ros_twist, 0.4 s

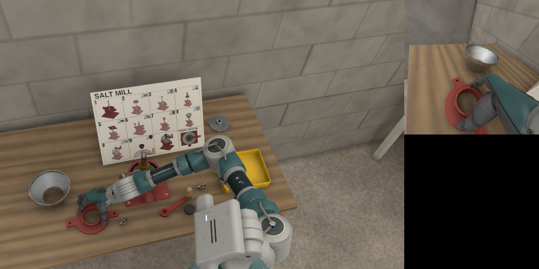R 566 116 792, -13 34 -93, 94 35 0, 92, tips 15 -5 124, 24 96 127, 6 109 124, -10 40 63, -22 40 56. Base. Camera -87 302 2153, 42 -43 -80, -61 -78 10

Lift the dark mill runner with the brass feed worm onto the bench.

twist: {linear: {x: -0.001, y: -0.001, z: 0.062}, angular: {x: 0.00, y: 0.00, z: 0.00}}
gripper: {position: 0.086}
thumb: {thumb_x: 0.000, thumb_y: 0.000, thumb_z: 0.000}
index: {index_x: -0.001, index_y: 0.003, index_z: -0.001}
middle: {middle_x: 0.000, middle_y: -0.022, middle_z: 0.002}
ring: {ring_x: 0.000, ring_y: 0.000, ring_z: 0.006}
little: {little_x: -0.001, little_y: 0.000, little_z: 0.007}
cmd_vel: {linear: {x: 0.000, y: 0.000}, angular: {z: 0.000}}
